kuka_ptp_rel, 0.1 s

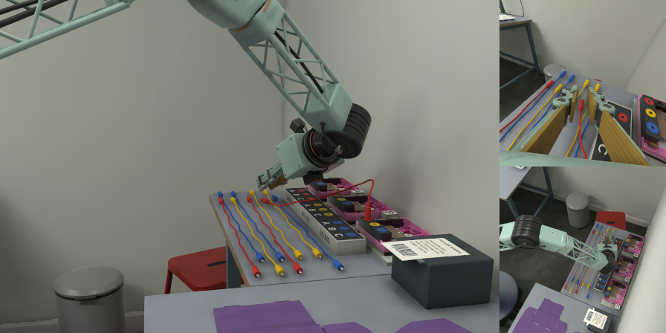R joints -20 62 72 68 69 50, 842 598 61, -28 82 -50, 95 32 0, 21. Torso joints 36. Base. Camera 550 -659 385, 19 96 -21, 98 -19 0

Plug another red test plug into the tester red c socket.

PTP_REL {A1 0.03, A2 0.47, A3 -0.27, A4 0.05, A5 -0.05, A6 -0.19}
